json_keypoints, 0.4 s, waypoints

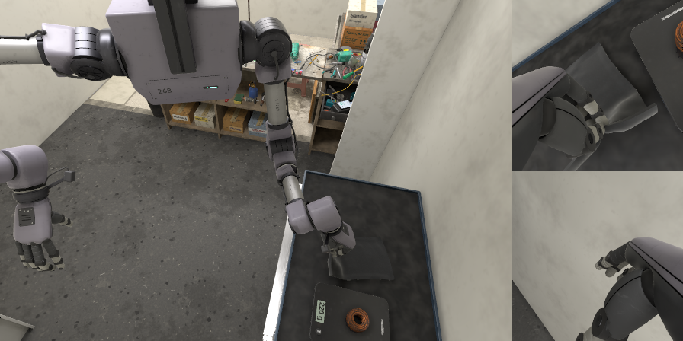R 378 -353 259, 0 0 -100, 100 0 0, 96, tips 15 -12 123, 26 105 124, 5 106 125, -16 106 122, -40 102 103. L 418 377 72, -3 -21 -98, -14 -97 21, 0, tips 14 -49 119, 21 -56 125, 5 -58 126, -11 -51 122, -29 -52 110. Base. Camera 752 89 928, -63 9 -77, 14 99 0
{"right": {"points": [377.8, -353.5, 378.5, 319.7, -353.5, 258.6, 435.7, -353.5, 258.5], "thumb": [15.0, -12.0, 123.1], "index": [25.9, 105.4, 124.4], "middle": [5.0, 106.2, 125.3], "ring": [-16.1, 106.2, 121.7], "little": [-39.7, 102.0, 103.2]}, "left": {"points": [421.3, 402.7, 189.4, 416.1, 367.7, 74.3, 418.9, 387.1, 70.0], "thumb": [14.1, -48.5, 119.5], "index": [21.3, -56.4, 125.1], "middle": [5.0, -58.0, 125.5], "ring": [-11.1, -51.0, 121.8], "little": [-29.2, -52.3, 109.6]}, "base": [0.0, 0.0, 0.000]}

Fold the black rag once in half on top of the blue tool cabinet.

{"right": {"points": [377.7, -353.6, 378.5, 319.7, -353.6, 258.5, 435.7, -353.5, 258.5]}, "left": {"points": [422.9, 420.7, 199.3, 417.5, 381.3, 85.7, 420.3, 400.4, 80.7], "thumb": [19.4, -73.0, 104.6], "index": [19.5, -36.7, 115.9], "middle": [5.0, -46.5, 119.8], "ring": [-11.2, -51.0, 121.8], "little": [-29.5, -53.1, 109.6]}}
